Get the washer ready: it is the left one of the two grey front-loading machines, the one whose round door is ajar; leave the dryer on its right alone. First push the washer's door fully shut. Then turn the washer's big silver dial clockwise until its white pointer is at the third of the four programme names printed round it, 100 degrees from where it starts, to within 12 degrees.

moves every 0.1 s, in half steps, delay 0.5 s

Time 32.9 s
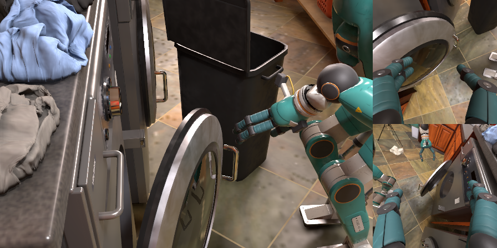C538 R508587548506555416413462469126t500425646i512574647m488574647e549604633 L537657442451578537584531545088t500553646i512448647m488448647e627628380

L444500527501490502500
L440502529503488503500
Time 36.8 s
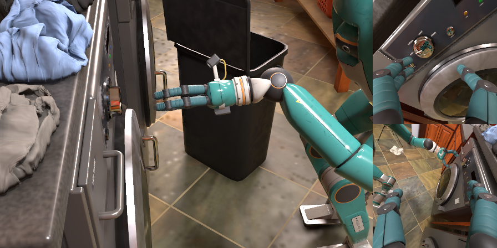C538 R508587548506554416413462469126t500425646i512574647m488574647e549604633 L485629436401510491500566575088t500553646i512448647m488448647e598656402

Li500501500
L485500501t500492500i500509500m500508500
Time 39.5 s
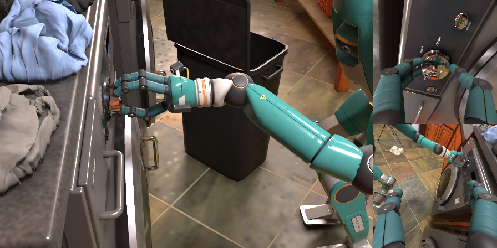C538 R508587548506554416413462469126t500425646i512574647m488574647e549604633 L465624433401500489498598520052t500537645i512469646m488467647e584644399

L499498496442500494500
L499498496467500497500
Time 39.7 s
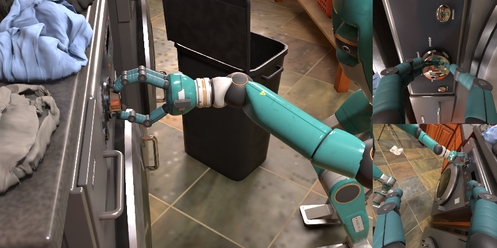C538 R508587548506554416413462469126t500425646i512574647m488574647e549604633 L465624433401500489502599484052t500538645i512470646m488468646e583637395

L499498496487500499500
hold
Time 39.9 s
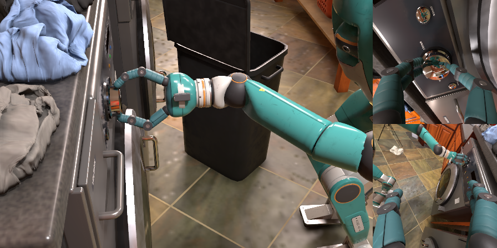C538 R508587548506554416413462469126t500425646i512574647m488574647e549604633 L465625433401500489505586449052t500538645i512470646m488469646e582630392

hold
L502498499t500488498i500508498m500509498
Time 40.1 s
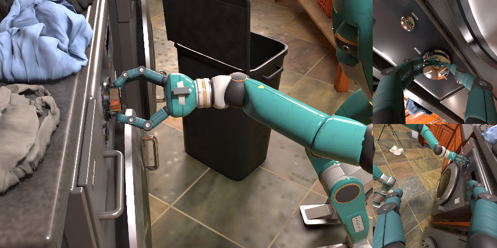C538 R508587548506554416413462469126t500425646i512574647m488574647e549604633 L465625433401500489508568427052t500539645i512470646m488469646e580624391

L502500499t500497500i500502500m500503500
L504500500t500501500i500499500m500499500
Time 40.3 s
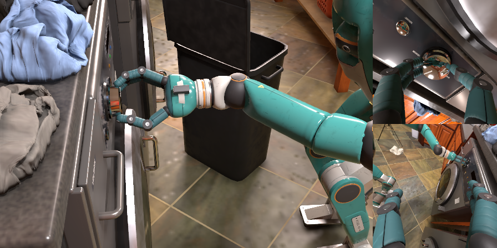C538 R508587548506554416413462469126t500425646i512574647m488574647e549604633 L465625433401500489508561421052t500539645i512470646m488469646e580622390

L509500501t500502500i500498500m500498500
L522500502t500503500i500497500m500497500
L540500504t500504500i500495500m500495500
L560500508t500512500i500484500m500485500e532486477
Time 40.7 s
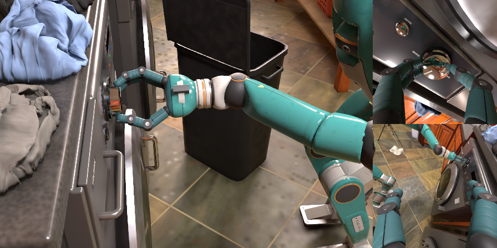C538 R508587548506554416413462469126t500425646i512574647m488574647e549604633 L465625433401500489509560421052t500539645i512470646m488469646e580622390

L576502510t500517500i500478500m500480500e538480475
L583502510t500512500
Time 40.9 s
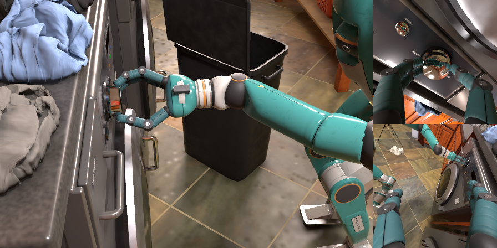C538 R508587548506554416413462469126t500425646i512574647m488574647e549604633 L466625433401500489509560421054t500540646i512469647m488467647e580622390

L579500507
L566500505t500501500
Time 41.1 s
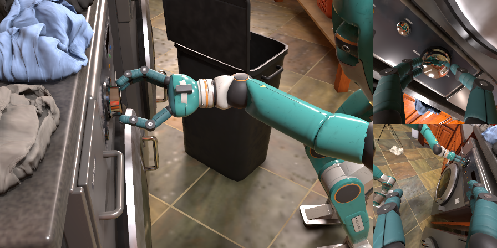C538 R508587548506554416413462469126t500425646i512574647m488574647e549604633 L468625433401500489509561421057t500541645i512468647m488466647e581622389

L547500506
L525500504m500499500
